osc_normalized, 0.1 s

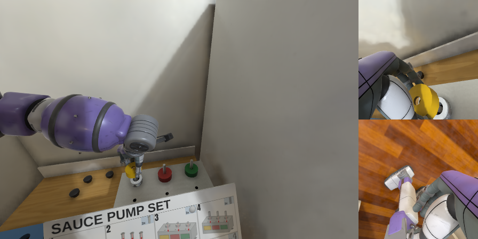R -28 -214 472, 75 43 -50, -60 12 -79, 30, tips 15 25 124, 21 69 125, 4 69 126, -12 70 122. L 451 240 981, -11 9 -99, -61 -80 0, 49, tips 14 -13 125, 24 -77 125, 6 -77 125, -10 -43 56. Base. Camera 180 18 1332, 88 17 -45, 20 -98 0

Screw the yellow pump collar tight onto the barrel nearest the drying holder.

[0.000, 0.000, 0.000, 0.000, 0.000, 0.000, 0.38, 0.000, 0.000, 0.000, 0.000, 0.000, 0.000, 0.000, 0.000, 0.000, 0.000, 0.000, 0.000, 0.000, 0.000, -0.014, 0.001, 0.000, 0.014, 0.29, 0.000, 0.000, 0.000, 0.000, 0.000, 0.000, 0.000, 0.000, 0.000, 0.000, 0.000, 0.000, 0.000, 0.000, 0.000]
